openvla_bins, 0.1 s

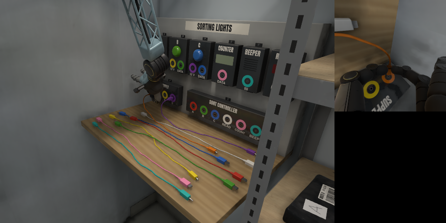R -88 -92 1124, -17 34 93, -54 -81 20, 6, tips 0 -18 157, 30 122 159, 0 12 159, -30 126 155. Camera 447, 3 -92 -40

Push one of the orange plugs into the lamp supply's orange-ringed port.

128 128 129 128 128 127 0 128 128 128 128 128 128 128 128 128 128 128 128
